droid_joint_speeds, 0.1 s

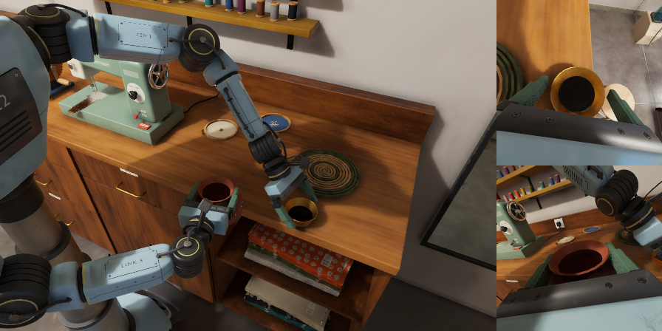R joints 22 -10 -37 61 -83 56 -95, 387 215 125, -5 100 -5, 100 5 0, 90. L joints 79 36 -130 67 57 -7 -131, 608 282 36, 59 -24 -77, -38 -92 -1, 110. Torso joints 476. Camera 622 -334 742, -20 72 -67, 96 27 0

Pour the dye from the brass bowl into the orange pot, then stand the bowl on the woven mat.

[0.00, 0.00, 0.00, 0.00, 0.00, 0.00, 0.00, 0.27, 0.00, 0.00, 0.00, 0.00, 0.00, 0.00, 0.00, 0.00, 0.000]
